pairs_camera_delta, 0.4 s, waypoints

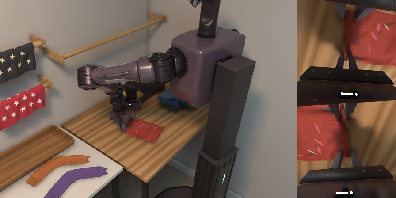R -106 110 1674, -5 85 52, -93 -23 28, 30. L -148 169 1585, 7 80 59, 93 16 -33, 13. Base. Camera 1822, 3 -84 -54

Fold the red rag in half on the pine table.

R: position x=-2 y=-1 z=+0 rotation rx=-0.2 ry=+0.9 rz=-1.0 | L: position x=+0 y=+3 z=+0 rotation rx=+0.2 ry=+0.0 rz=+0.2 grip=+1 | base forward=+0 left=+0 turn_left=+0.0
